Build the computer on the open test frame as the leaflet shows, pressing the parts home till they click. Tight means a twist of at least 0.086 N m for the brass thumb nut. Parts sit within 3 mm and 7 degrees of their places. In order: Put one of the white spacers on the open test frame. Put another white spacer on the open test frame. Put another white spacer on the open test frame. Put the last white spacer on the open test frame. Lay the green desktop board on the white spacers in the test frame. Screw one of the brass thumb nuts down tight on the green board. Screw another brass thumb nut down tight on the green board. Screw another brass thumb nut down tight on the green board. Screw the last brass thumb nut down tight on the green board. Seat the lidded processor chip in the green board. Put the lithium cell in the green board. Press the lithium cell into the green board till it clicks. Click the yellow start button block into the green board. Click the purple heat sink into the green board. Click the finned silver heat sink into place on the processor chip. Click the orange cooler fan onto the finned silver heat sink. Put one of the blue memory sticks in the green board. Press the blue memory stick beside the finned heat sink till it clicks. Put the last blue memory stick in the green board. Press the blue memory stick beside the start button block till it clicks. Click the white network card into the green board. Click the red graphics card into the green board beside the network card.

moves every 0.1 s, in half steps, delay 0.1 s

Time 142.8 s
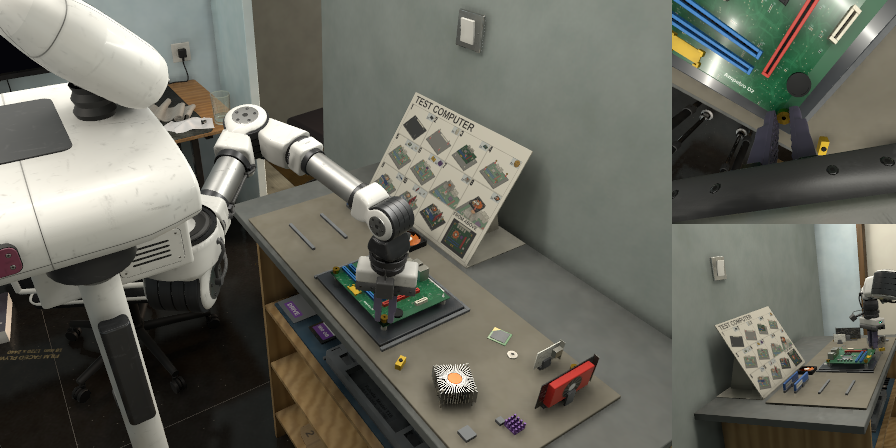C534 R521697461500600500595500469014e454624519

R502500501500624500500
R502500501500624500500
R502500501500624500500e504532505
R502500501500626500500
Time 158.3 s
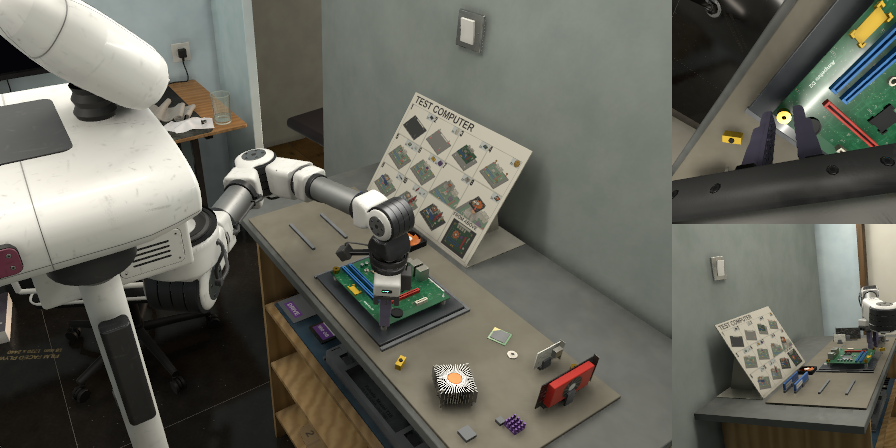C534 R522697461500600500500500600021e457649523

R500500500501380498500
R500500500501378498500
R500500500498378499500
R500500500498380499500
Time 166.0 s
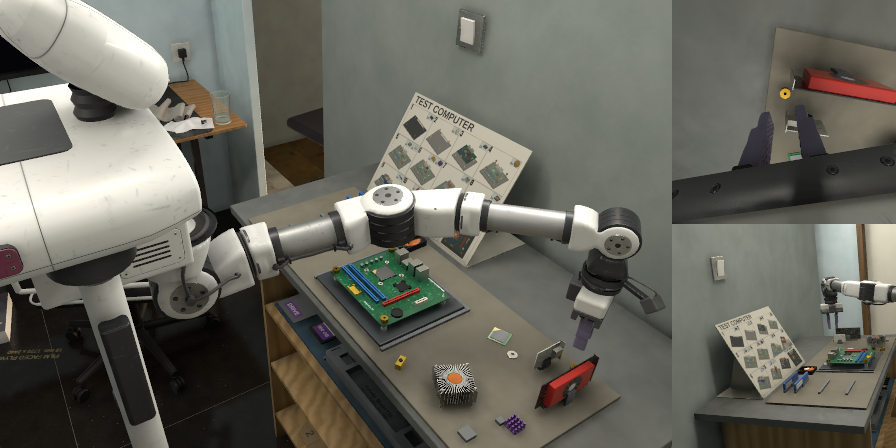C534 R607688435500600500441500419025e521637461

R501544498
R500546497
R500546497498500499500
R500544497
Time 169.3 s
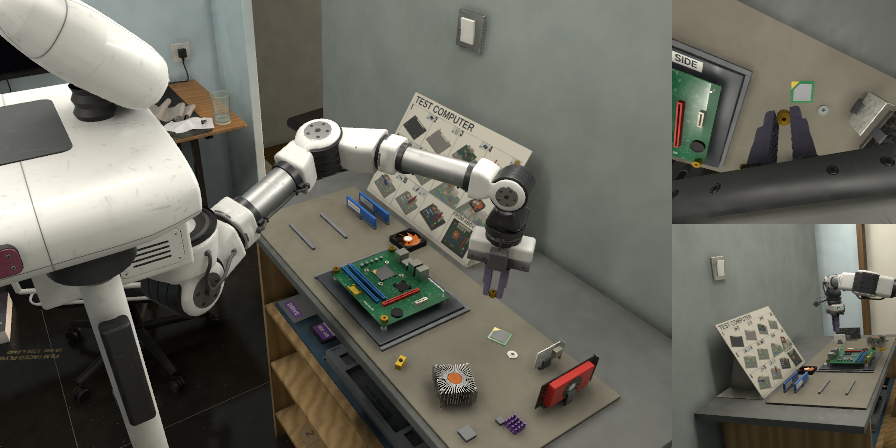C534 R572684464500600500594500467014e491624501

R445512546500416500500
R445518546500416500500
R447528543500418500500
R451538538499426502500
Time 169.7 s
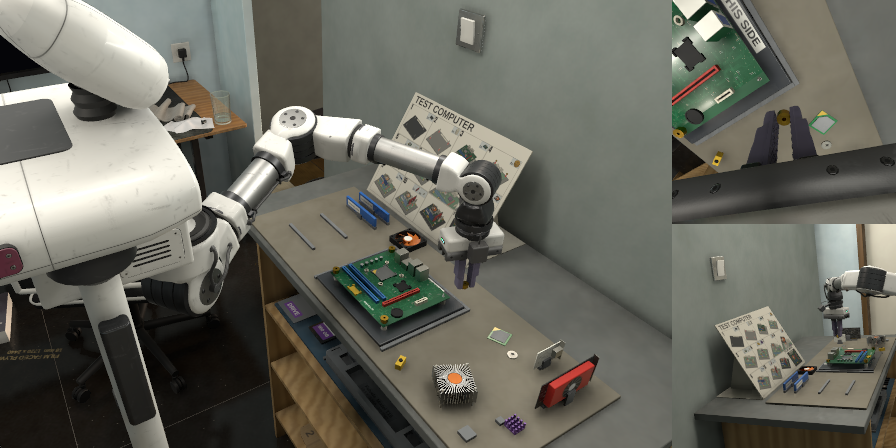C534 R560687473501600500596499527014e479621509

R467542527499450502500
R484538515500474500500
R495522504500490500500
hold
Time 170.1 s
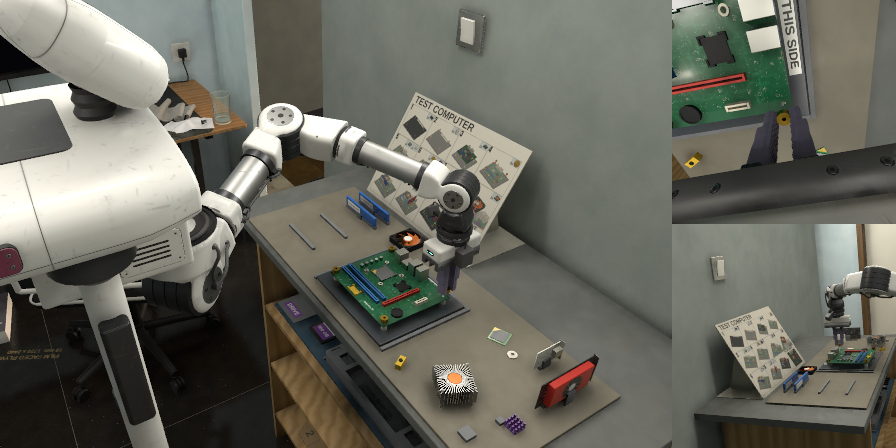C534 R555695478500600500583500555014e472621512

hold
hold
R500502503
R498504506
R497506508
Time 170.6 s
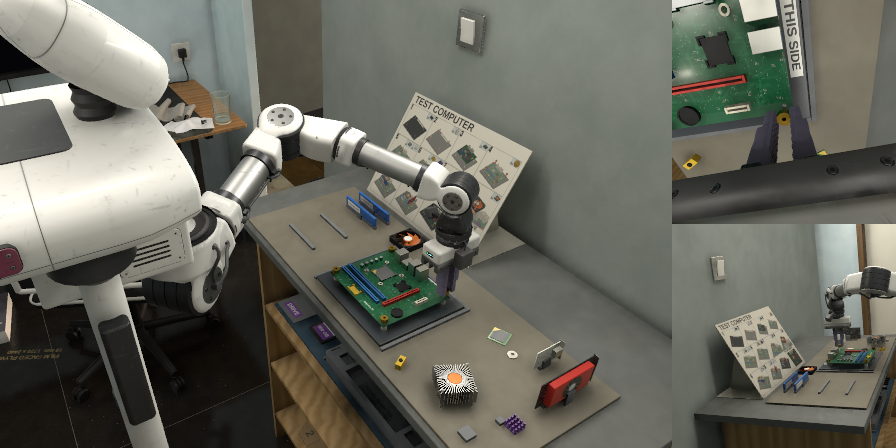C534 R554695479500600500583500556014e472621513

R498506506
R499506504
R499506502
R500508500
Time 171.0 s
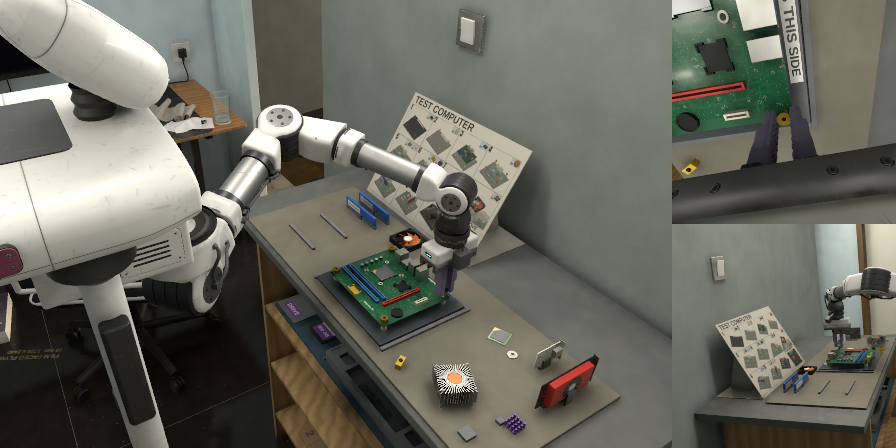C534 R554697480500600500583500556014e471622513

R500508500
R500500500
hold
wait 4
R500500500500548500500
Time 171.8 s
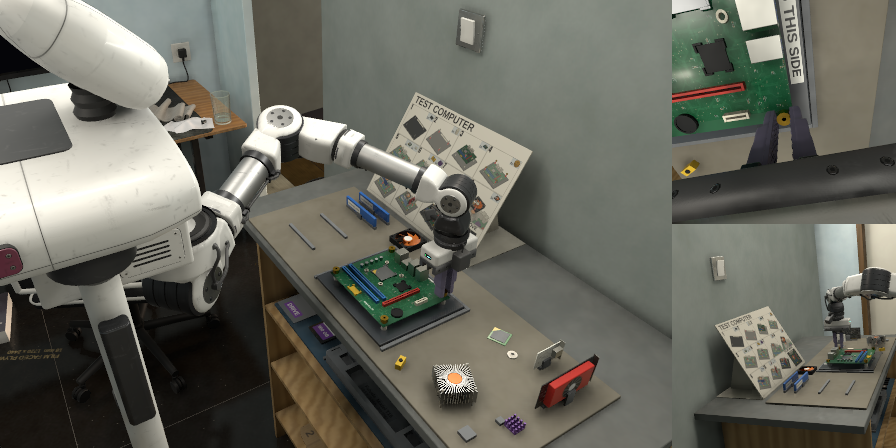C534 R554697480500600500583500556014e471622513

R500500500500594500500
R500500500500616500500
R500500500500616500500
R500500500502618501500
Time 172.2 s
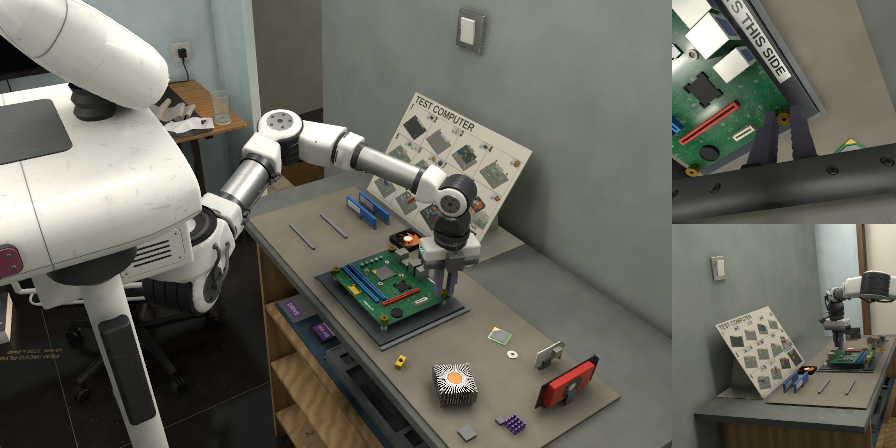C534 R554697480500600500600500506014e471625514

R500500500502618501500
R500500500499618502500
R500500500499618502500
R500500500500618503500
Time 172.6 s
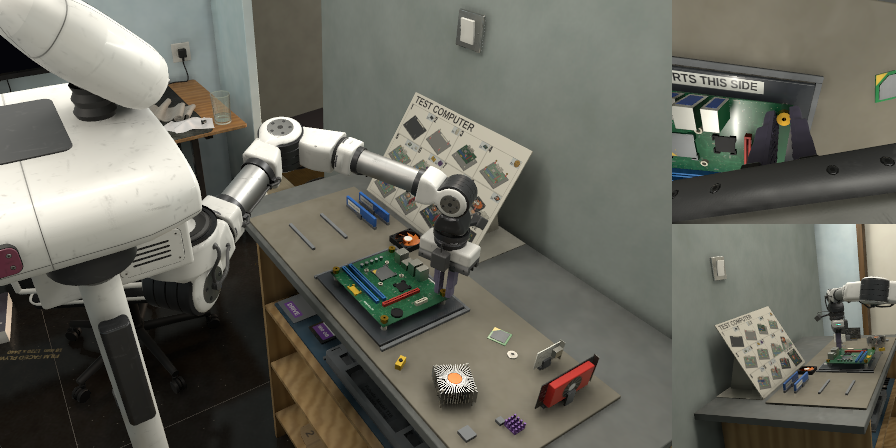C534 R554697480500600500571500429014e471630516

R500500500500618500500
R500500500500618500500
R500500500500618500500
R499500502499618502500e499522504
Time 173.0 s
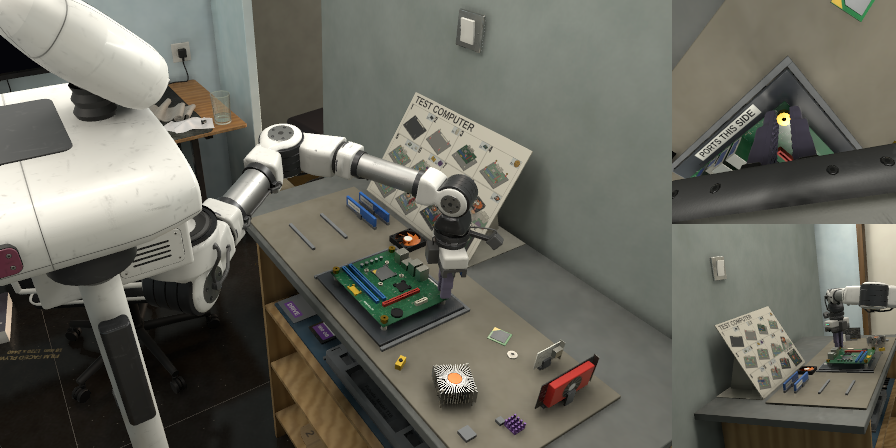C534 R554697480500600500493500400014e471633516

R499500502499618502500
R499500502500618500500
R500500500500618500500
R500500500500618503500
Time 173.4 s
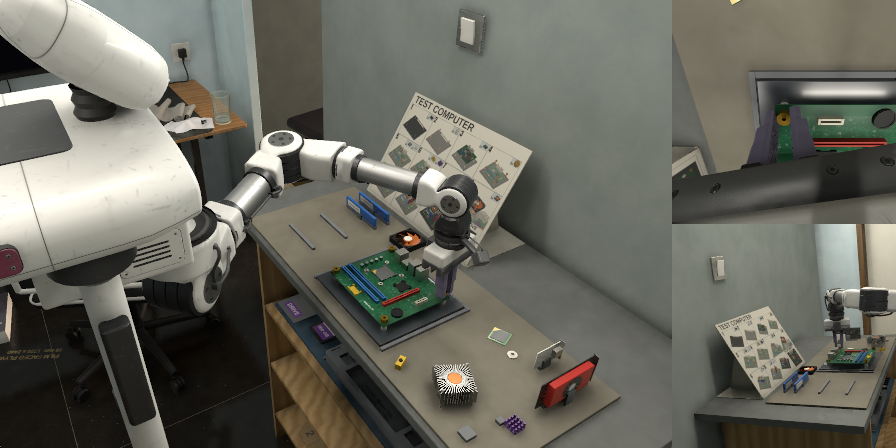C534 R554697480500600500421500439014e471637517

R499500502500618503500
R499500502499618502500
R499500502499618502500
R500500500500618500500
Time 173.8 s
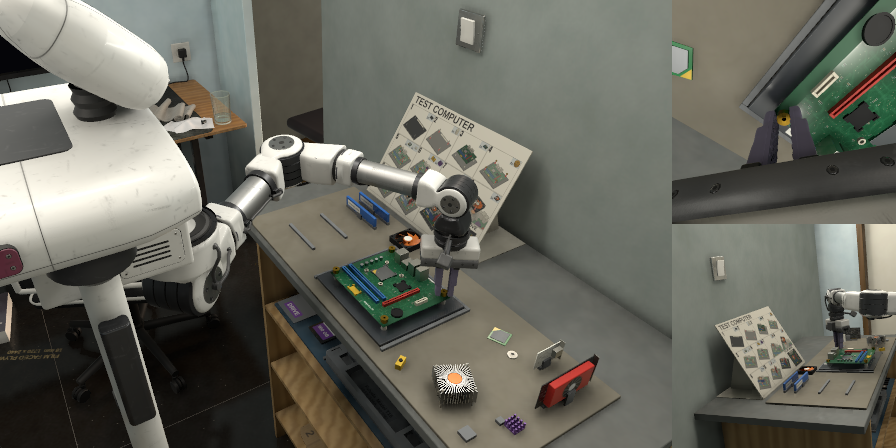C534 R554697480500600500402500519014e471639517

R500500500500618500500
R500500500500618500500
R500500500500618500500
R500500500500618500500
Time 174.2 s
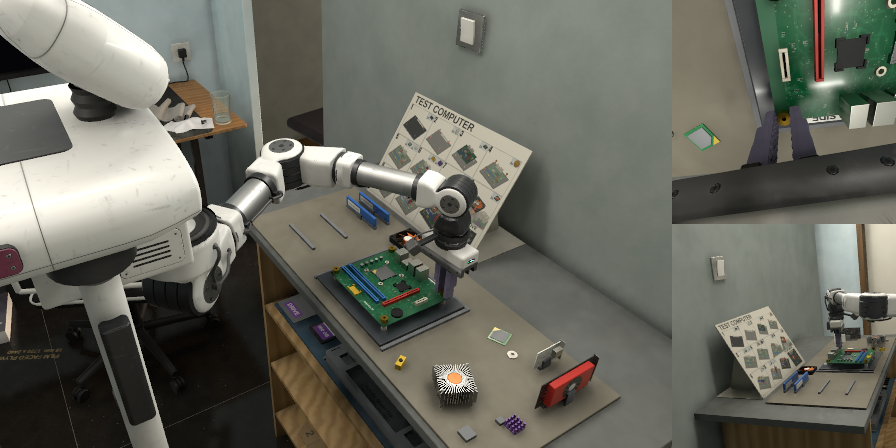C534 R554697480500600500450500586014e471641518

R500500500500612500510
R500500500500572500507
R500500500500528500500
hold
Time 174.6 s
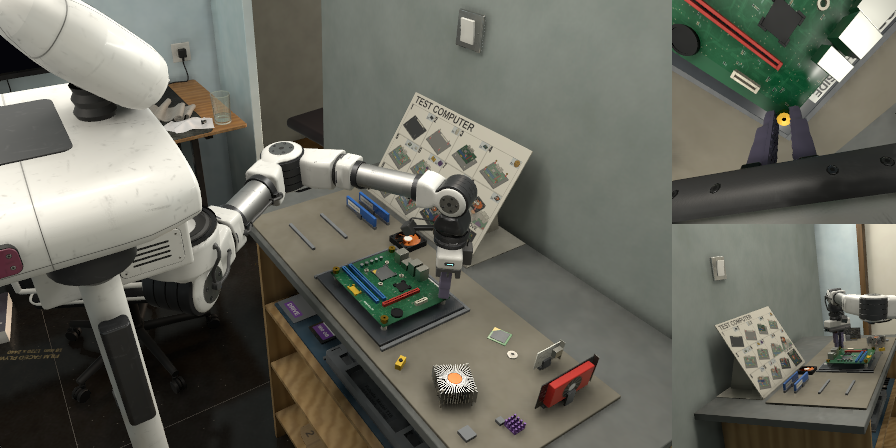C534 R554697480500600500520500598014e471643518

hold
hold
R500500500500492500500
R500500500500450500500e503506500
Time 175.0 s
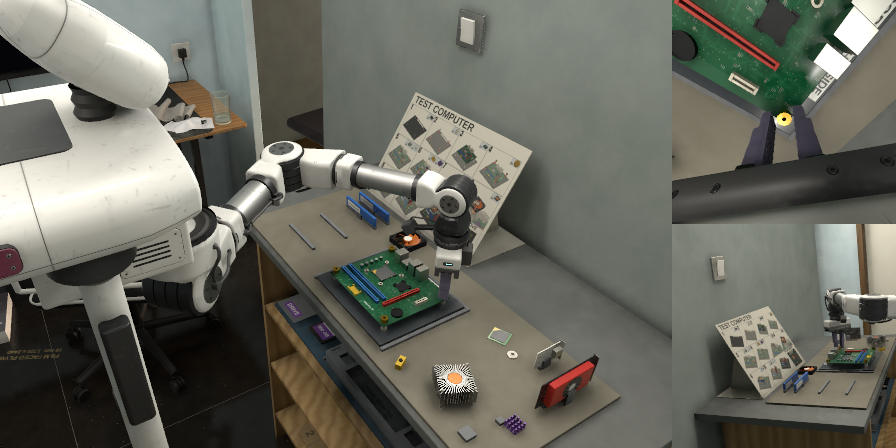C534 R554697480500600500522500598021e471643518

R500500500500404500500
R500500500500380500500
R500500500500376500500
R500500500500376500500
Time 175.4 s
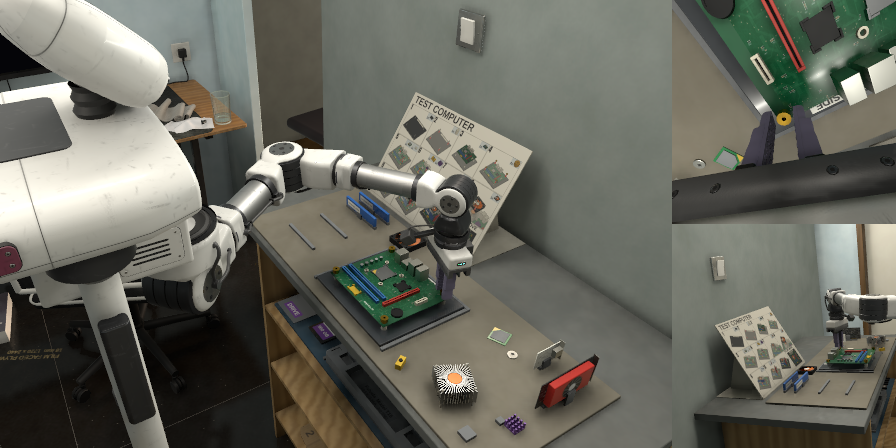C534 R554697480500600500466500594021e471643518

R500500500500376500500
R500500500500374500500
R500500500500374500500
R500500500501376498500
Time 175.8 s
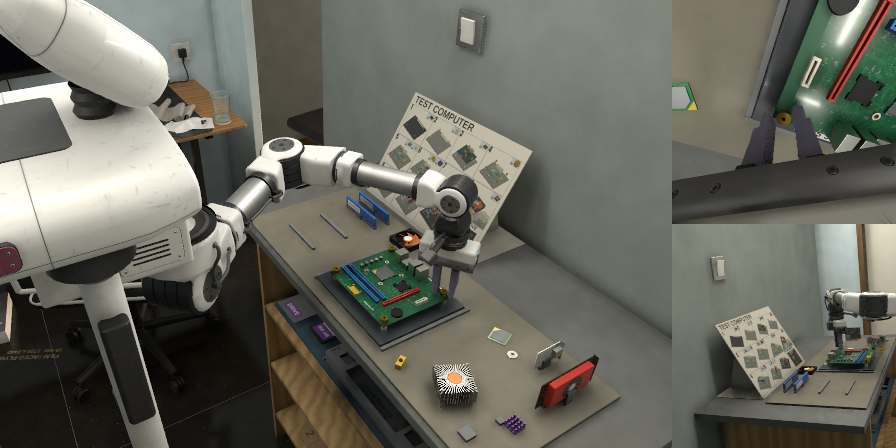C534 R554697480500600500405500532021e471640517

R500500500501376498500
R500498500500374500500
R500498500500374500500
R500500500500376500500
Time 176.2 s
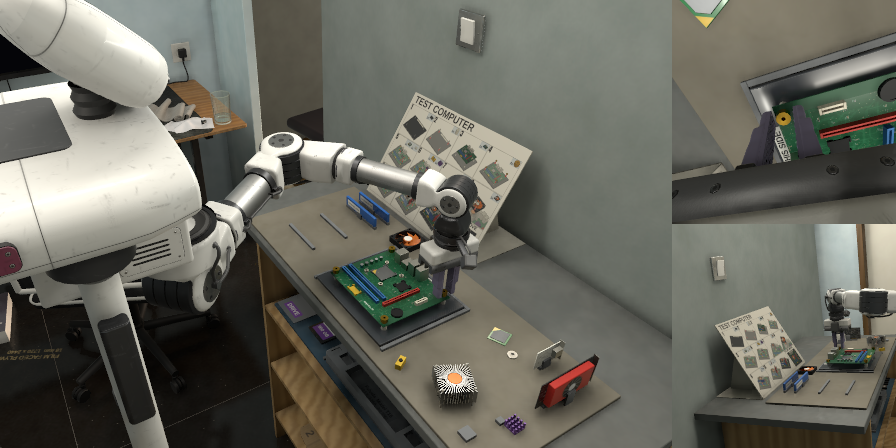C534 R554697480500600500416500446021e471637517

R500500500501376498500
R500500500501376498500
R500500500501374498500
R500500500500374500500
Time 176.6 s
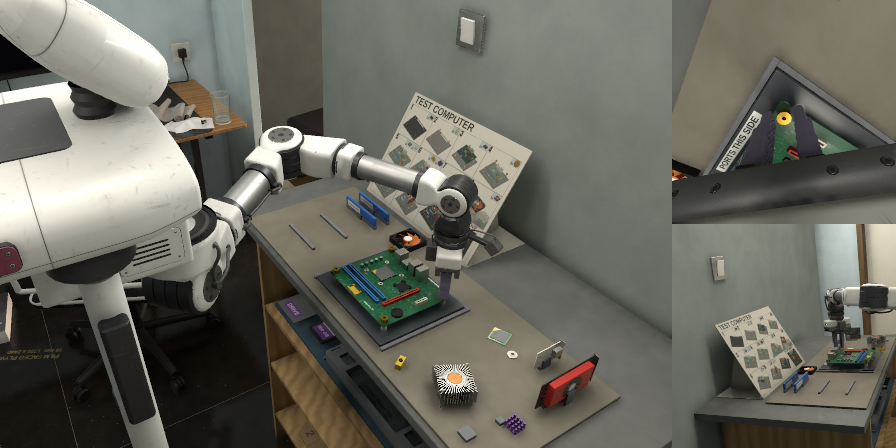C534 R554697480500600500490500401021e471634517

R500500500500376500500
R500500500501376498500
R500500500501374498500
R500500500500374500500e498484496
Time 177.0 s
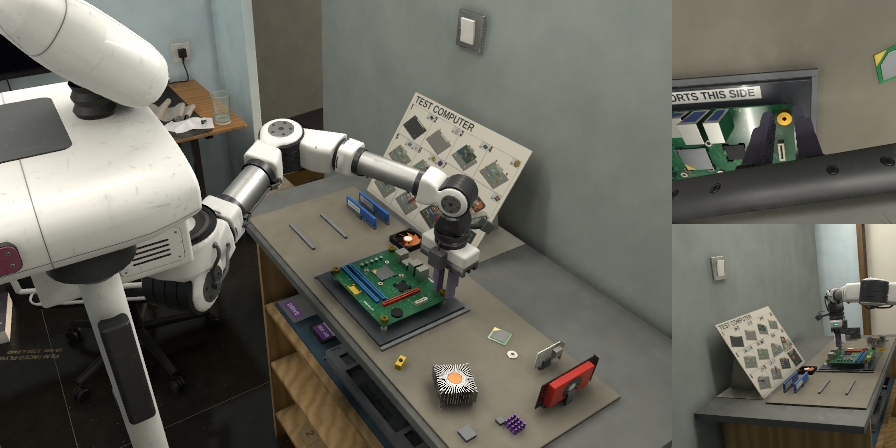C534 R554697480500600500571500430021e471629516

R500500500500376500500
R500500500500376500500
R500498500501376498500
R500498500501374498500
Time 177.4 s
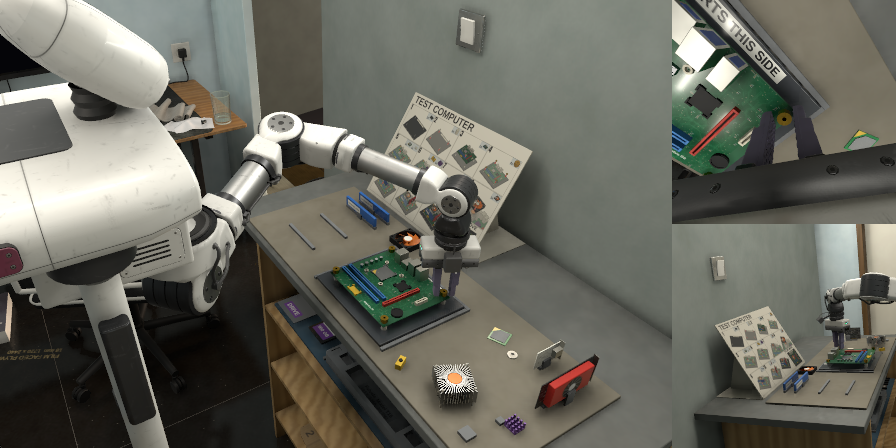C534 R554697480500600500599500512021e471625514

R500500500500382500479
R502500501500426500500
R499500502500472500500
R500500500
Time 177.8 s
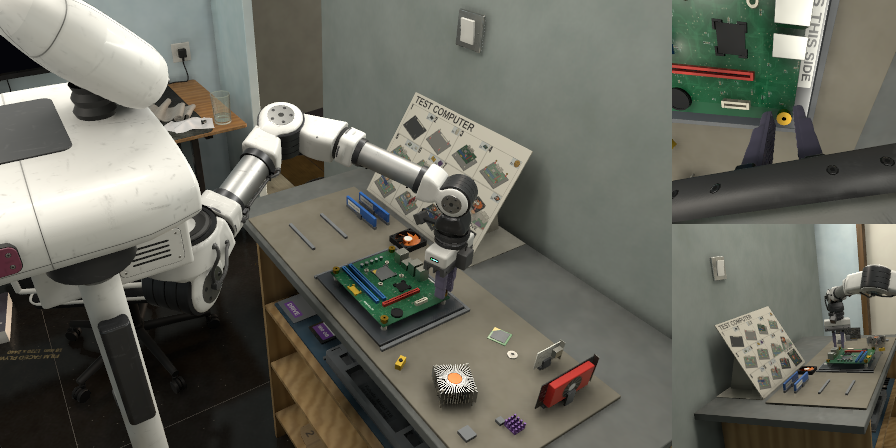C534 R554697480500600500563500578021e471620512

hold
R500500500500500500500
hold
hold
R500500500500550500500
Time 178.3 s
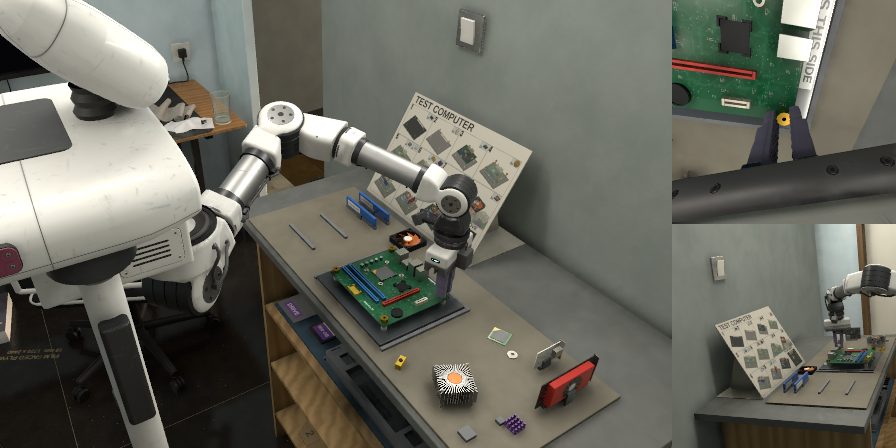C534 R554697480500600500561500579014e471620512

R500500500500600500500
R500500500500622500500e499534512
R500500500500624500500
R500500500499624502500
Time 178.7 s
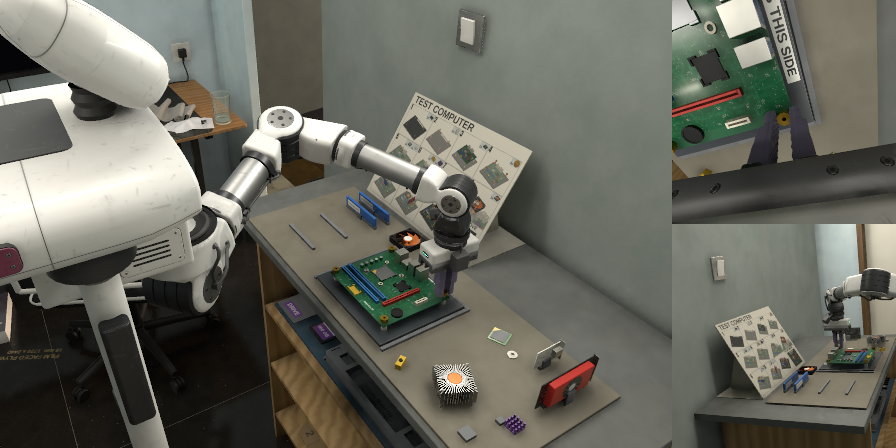C534 R554697480500600500594500534014e471624514

R500500500499626502500
R500500500499626502500
R498500499499624502500
R498500499500624500500
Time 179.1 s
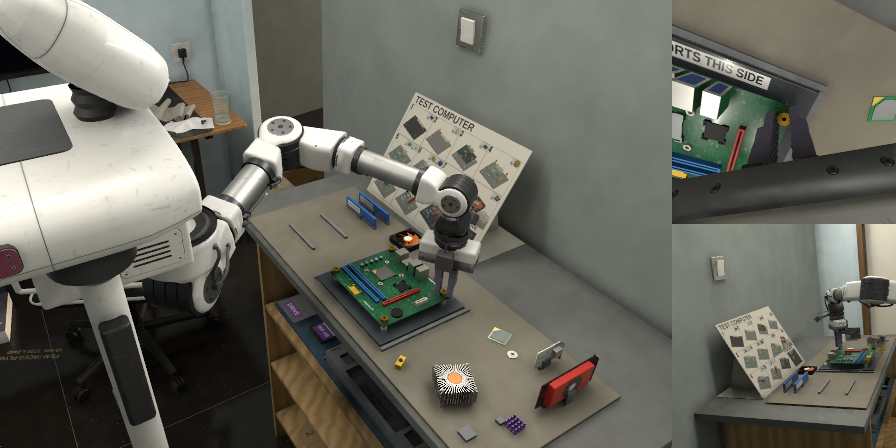C534 R554697480500600500585500447014e471629515

R498500499500626500500
R498500499499626502500
R498500499499624502500
R497500500500624503500
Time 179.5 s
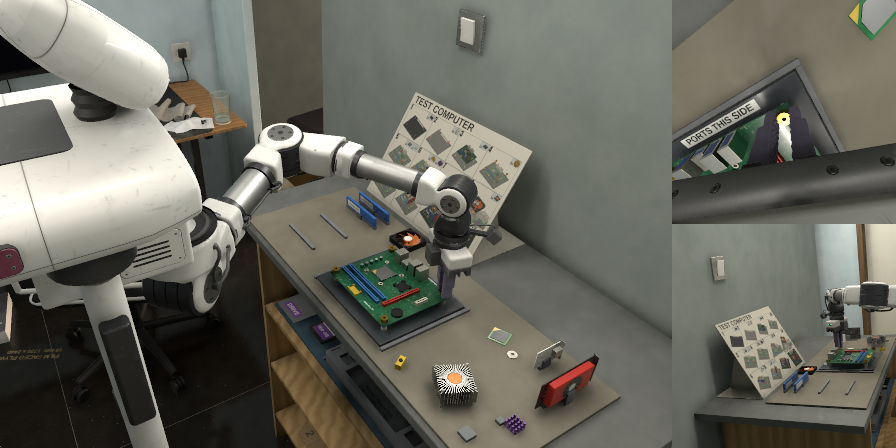C534 R554697480501600500512500401013e471633516

R497500500500626503500
R497500500499626502500
R499500502500624500500
R499500502500624500500
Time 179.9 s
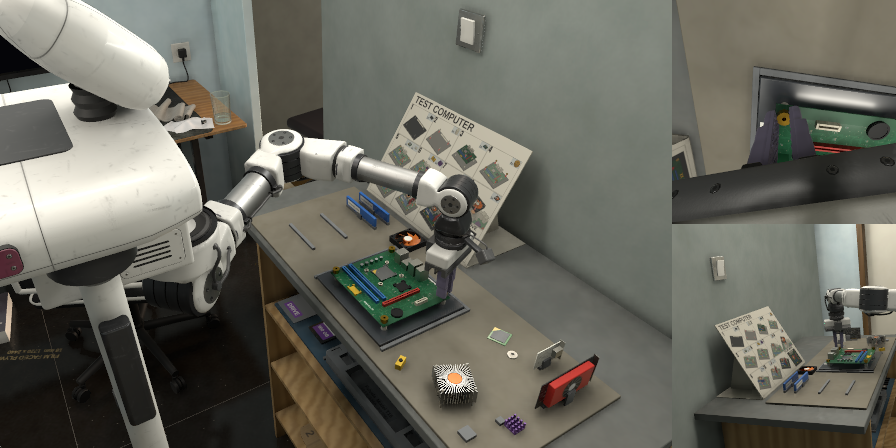C534 R554697480500600500430500429013e471636517

R499500502500624503500
R499500502500626503500
R499500502500626500500e502516501
R499500502500624500500
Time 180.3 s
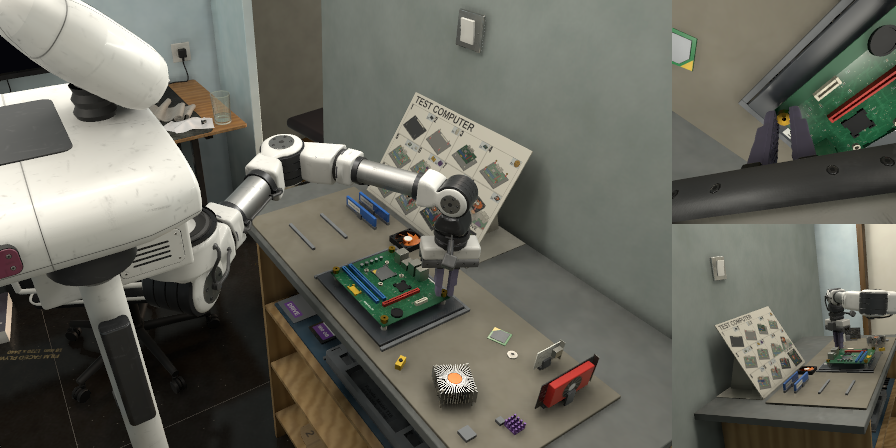C534 R554697480500600500401500511013e471639517

R499500502500624500500
R502500501500624500500
R502500501502626501500
R502500501502626501500
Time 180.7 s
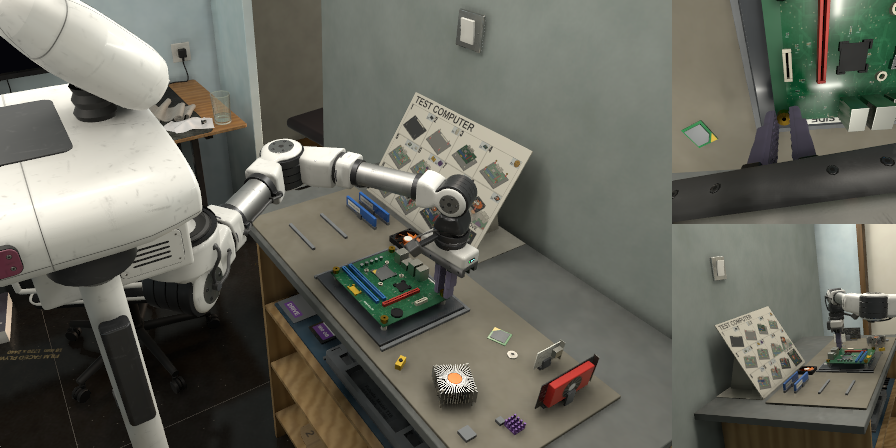C534 R554697480500600500446500584013e471642518

R502500501500616500510
R500500500500574500507
R500500500500530500500
hold
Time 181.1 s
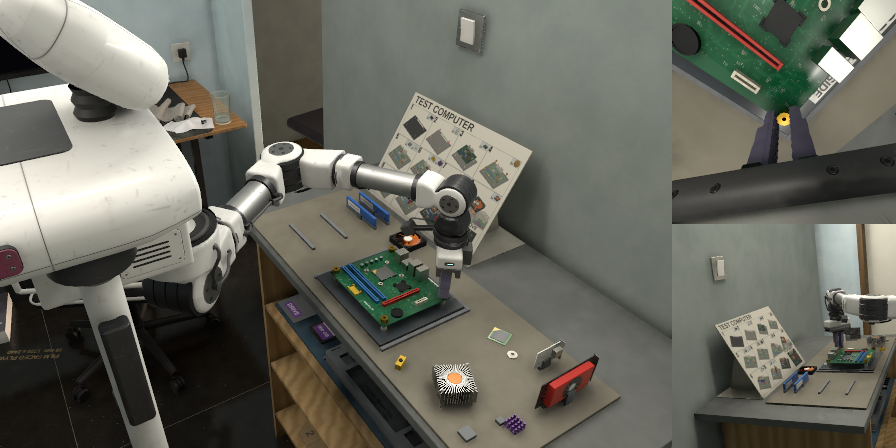C534 R554697480500600500519500598014e471643518

R500500500500492500500
R500500500500450500500e503504500
R500500500500404500500
R501500498500380500500
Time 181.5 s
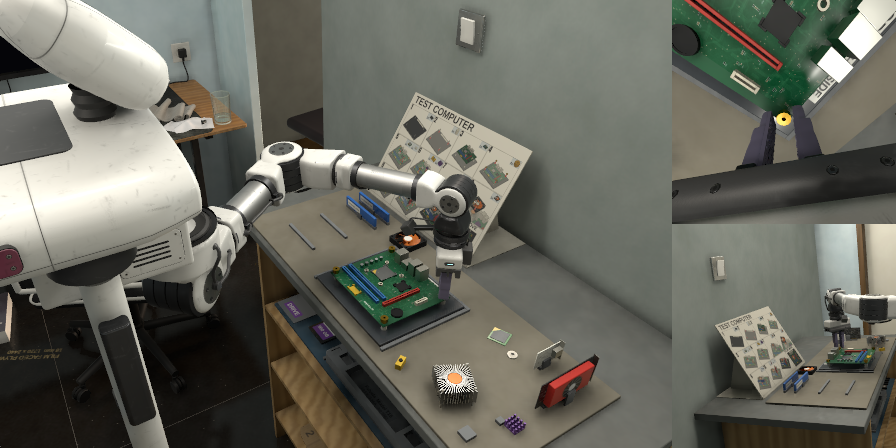C534 R554697480500600500508500600020e471643518

R500500500500376500500
R500500500500376500500
R500500500500374500500
R500500500500374500500
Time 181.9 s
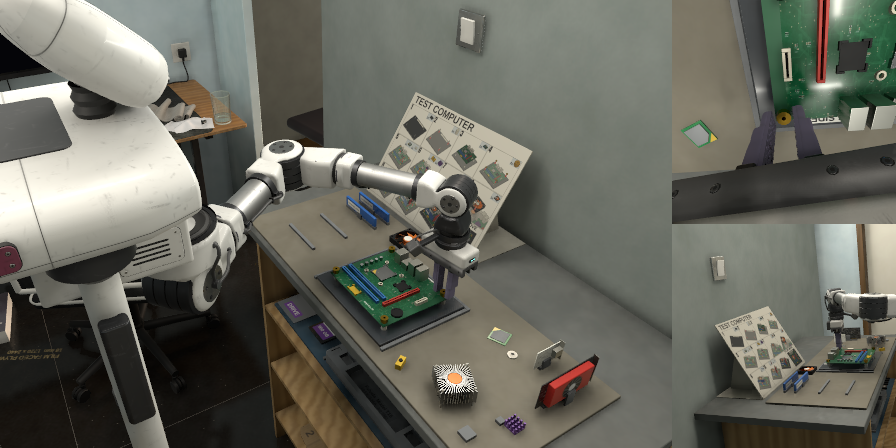C534 R554697480500600500429500570020e471642518

R500500500501374498500
R500500500501376498500
R500500500500376500500
R500500500500376500500
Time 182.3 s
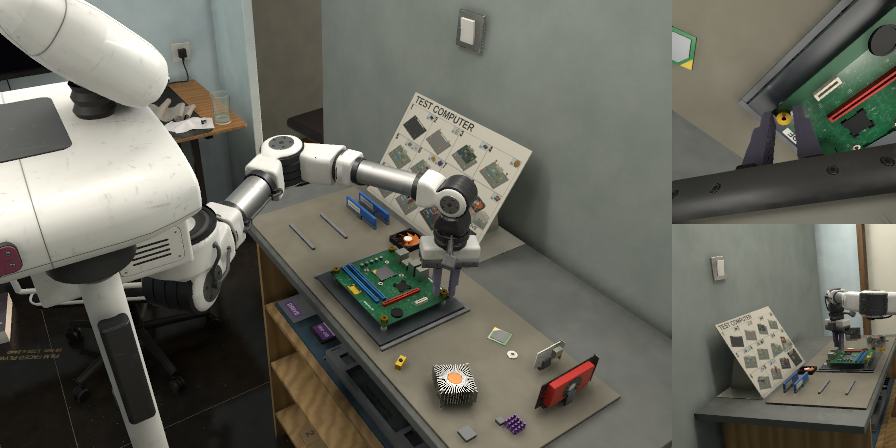C534 R554697480500600500401500488020e471639517

R500500500500374500500
R500498500501374498500
R500498500501376498500
R500500500500376500500
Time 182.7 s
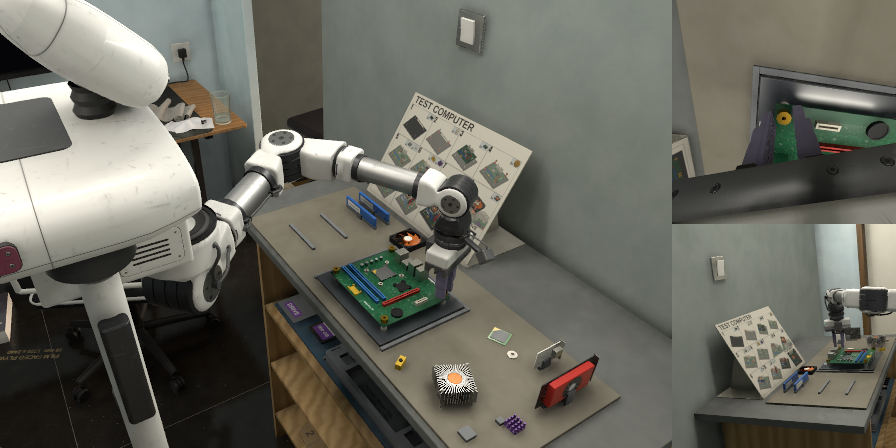C534 R554697480500600500448500415020e471636517

R500500500500376500500
R500500500501374498500
R500500500501374498500e497488498
R500500500501376498500
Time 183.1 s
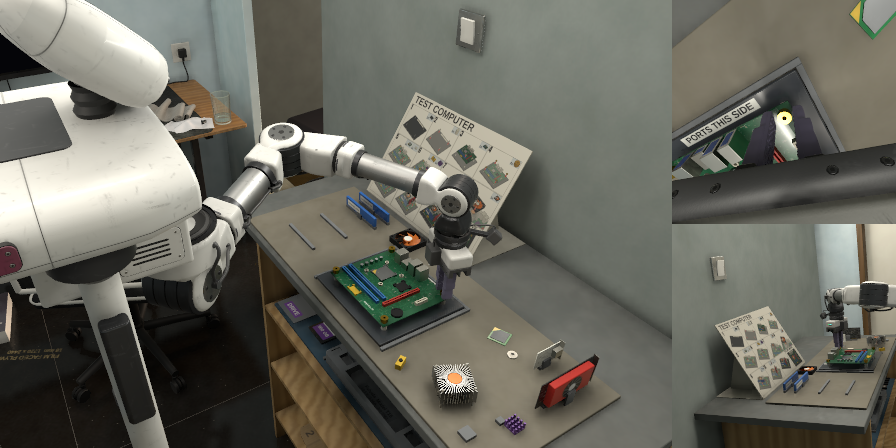C534 R554697480500600500534500406020e471632516

R500500500500376500500
R500500500500374500500
R500500500501374498500
R500500500501376498500
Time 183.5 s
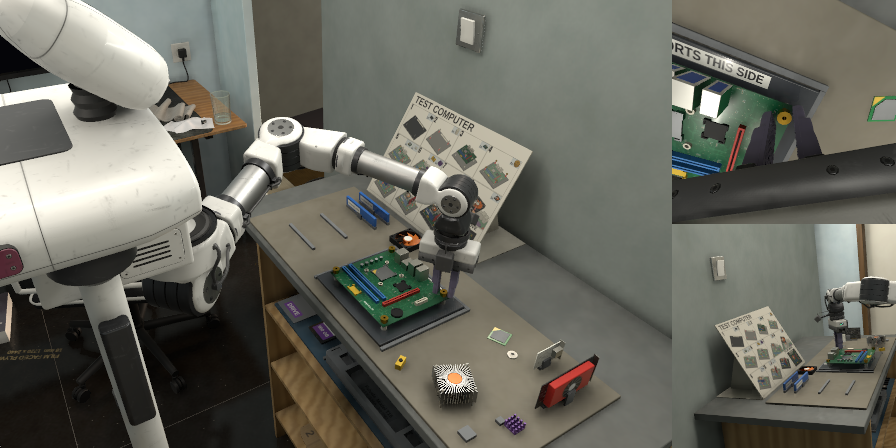C534 R554697480500600500595500468020e471628515

R500500500500376500500
R500500500500376500500
R500500500501382498479
R500498500501424498500
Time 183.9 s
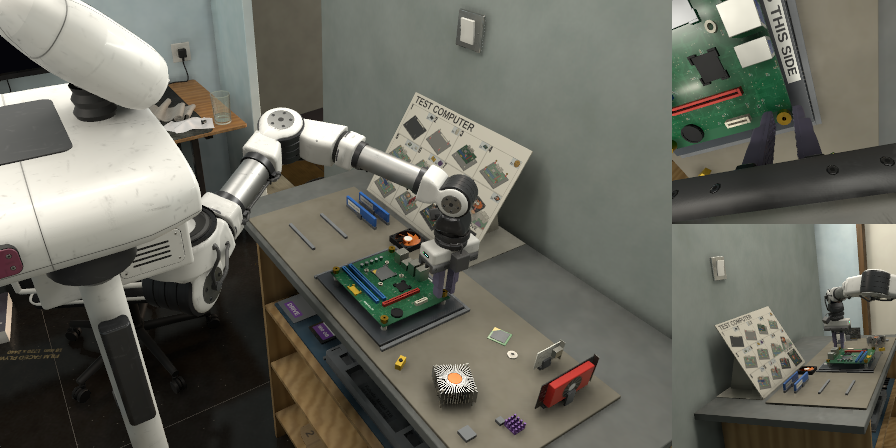C534 R554697480500600500584500554020e471623513

hold
hold
hold
R500500500500500500500
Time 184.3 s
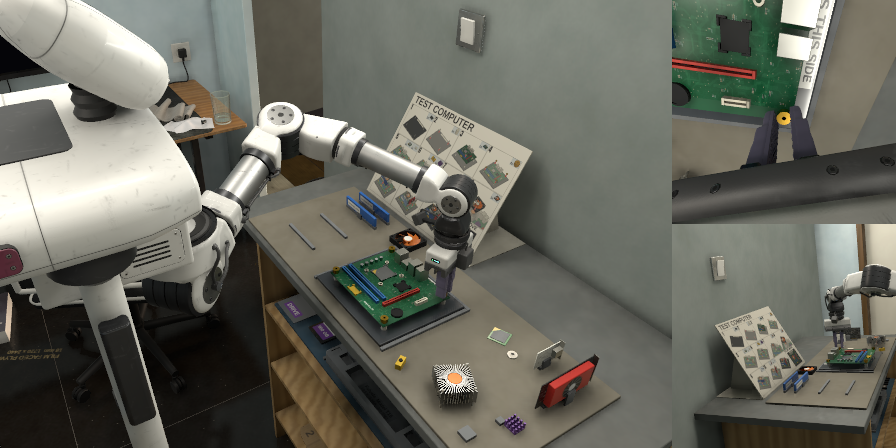C534 R554697480500600500562500579014e471620512

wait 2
R500500500499550502500
R500500500499600502500e499530512
R500500500499622502500
R500500500497624500500
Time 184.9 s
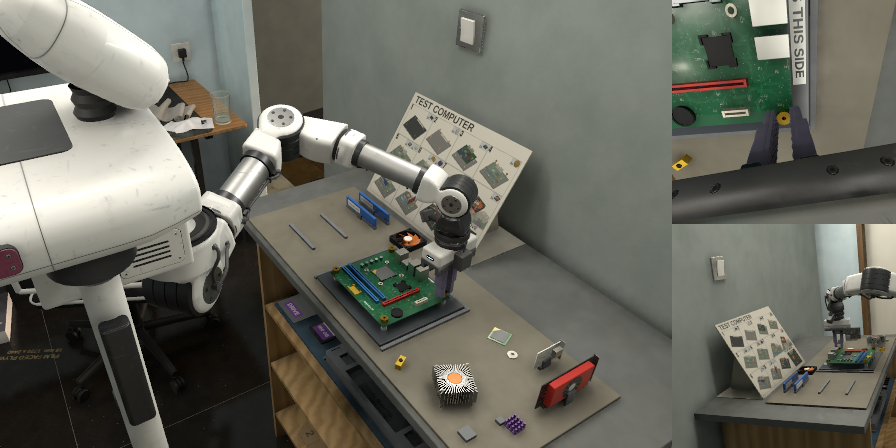C534 R554697480500600501584500554014e471623513

R500500500499624502500
R500500500499624502500
R500500500500626500500
R500500500499626502500
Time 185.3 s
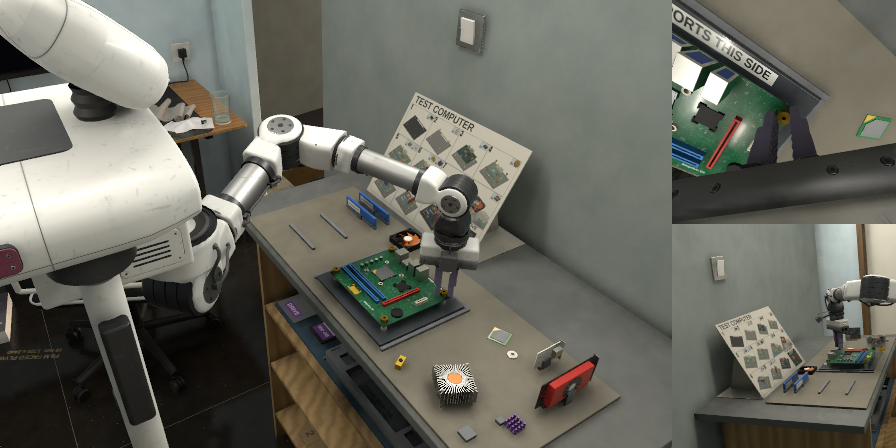C534 R554697480500600500595500468014e471628515

R500500500499626502500
R500500500500624500500
R500500500500624500500
R500500500500624500500
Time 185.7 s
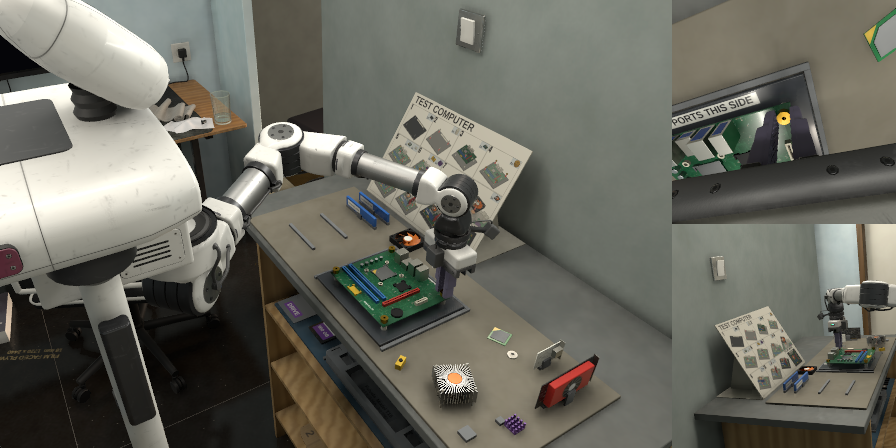C534 R554697480500600500534500406014e471632516

R500500500500626500500
R500500500499626502500
R500500500499624502500e503522502
R500500500500624500500
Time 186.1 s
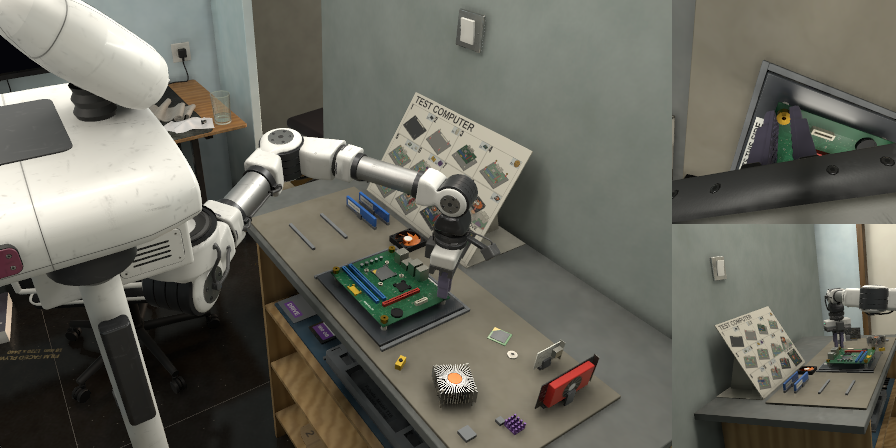C534 R554697480500600500447500415014e471636517

R500500500500626500500
R500500500499626502500
R500500500499624502500
R500500500499624502500
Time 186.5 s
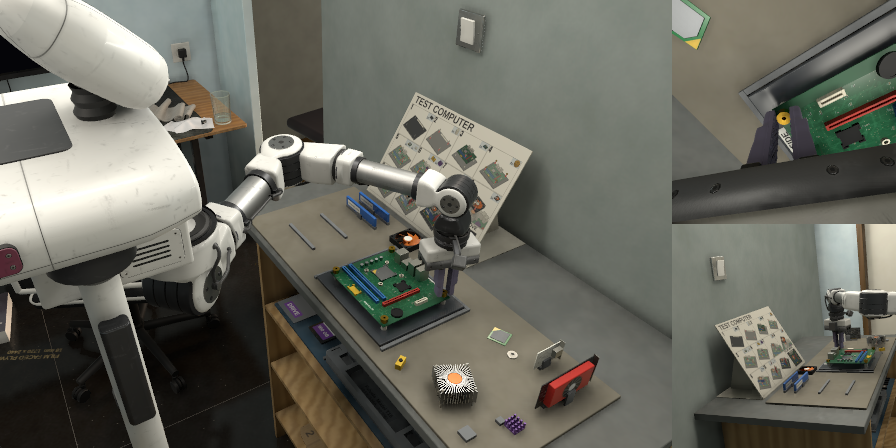C534 R554697480500600500401500488014e471639517

R500500500500626500500
R500500500500626500500
R500500500502624501500
R500500500502624501500
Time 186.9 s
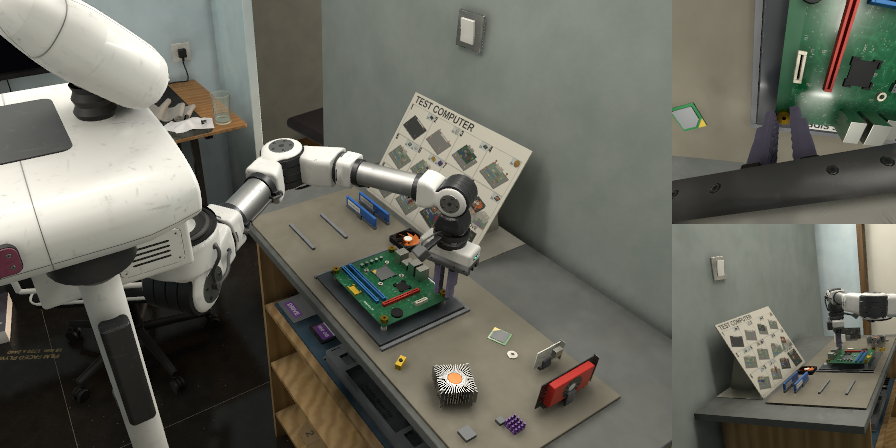C534 R554697480500600500429500570014e471641518

R500500500500626500500
R500500500499618502510e503512500
R500500500502576501506
R500500500500530500500
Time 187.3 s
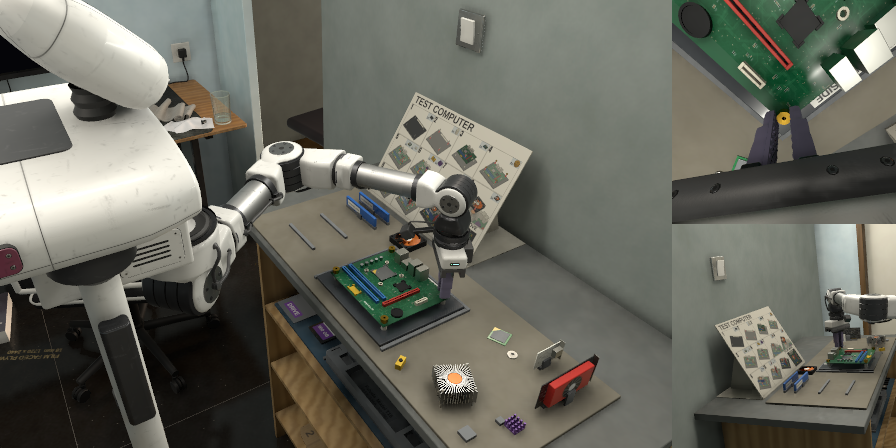C534 R554697480500600500509500600014e471643518

hold
hold
hold
R500500500500490500500
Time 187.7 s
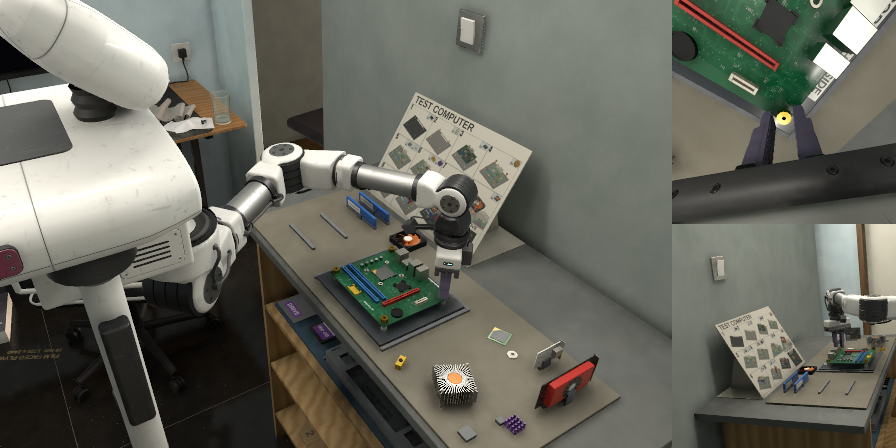C534 R554697480500600500522500598020e471644518

R500500500500450500500
R500500500500404500500
R500500500500380500500
R500500500500376500500
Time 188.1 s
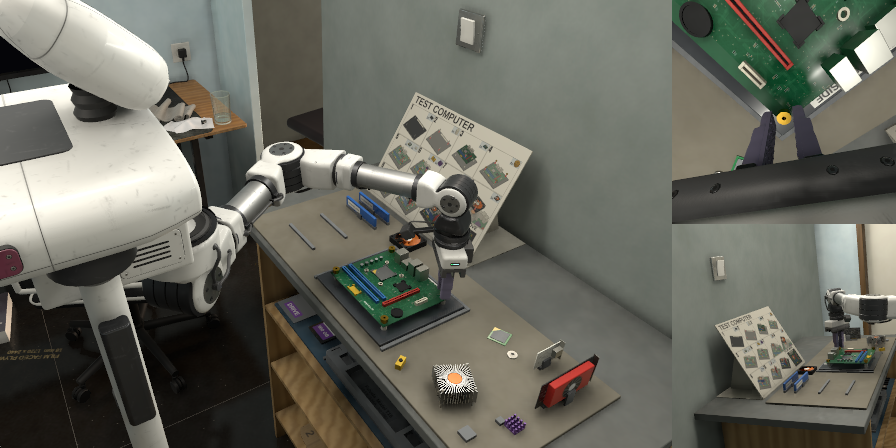C534 R554697480500600500488500599020e471643518

R500500500500376500500e500496500
R500500500500376500500
R500500500501374498500
R500500500501374498500
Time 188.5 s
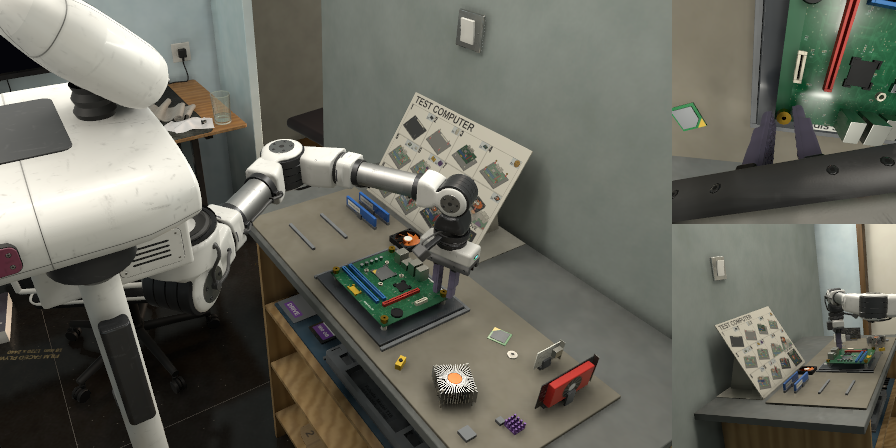C534 R554697480500600500415500553020e471641518

R500500500500376500500
R500500500500376500500
R500500500500374500500
R500500500500374500500
